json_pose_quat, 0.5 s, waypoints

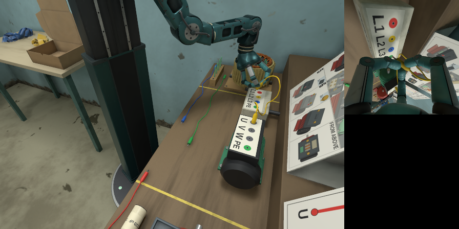R 331 384 904, 69 -9 -72, 72 0 69, 11, tips 0 -11 132, 14 8 136, -13 8 136. Base. Camera 627 -317 1355, -59 47 -65, 65 76 -5
{"arm": {"position": [0.331, 0.384, 0.904], "rotation": [0.294, 0.666, 0.645, 0.233], "gripper": 0.011, "thumb": [0.000, -0.011, 0.132], "index": [0.014, 0.008, 0.136], "middle": [-0.013, 0.008, 0.136]}, "base": [0.000, 0.000, 0.000]}

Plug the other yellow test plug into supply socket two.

{"arm": {"position": [0.341, 0.403, 0.878], "rotation": [0.293, 0.679, 0.620, 0.263], "gripper": 0.000, "thumb": [0.000, -0.010, 0.132], "index": [0.006, 0.003, 0.131], "middle": [-0.005, 0.003, 0.131]}}
